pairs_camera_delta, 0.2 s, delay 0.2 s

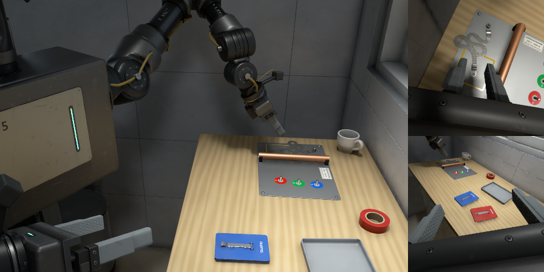R -116 124 504, 73 -10 68, 68 -3 -73, 110. L 217 -23 1119, 57 69 44, 11 47 -88, 30. Camera 1376, 0 -89 -46

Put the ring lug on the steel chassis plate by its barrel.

R: position x=+0 y=+0 z=+0 | L: position x=-32 y=-43 z=-26 rotation rx=+0.0 ry=-0.1 rz=+0.1
